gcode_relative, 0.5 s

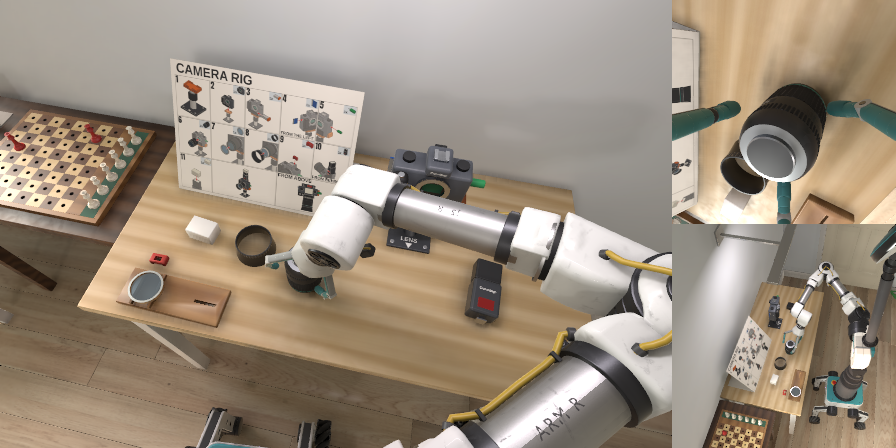R 473 -116 67, 27 24 -93, -92 34 -18, 99, tips 0 -56 199, 48 28 199, -48 28 200. Base. Camera 146 -201 767, 53 4 -85, 11 -99 2

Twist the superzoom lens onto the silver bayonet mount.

G91 G1 X0.0 Y0.0 Z0.0 A0.0 B0.0 C0.0 S78.1
M100 (thumb) 0.0 12.4 0.0
M100 (index) -10.5 -6.2 0.0
M100 (middle) 9.6 -5.8 0.0
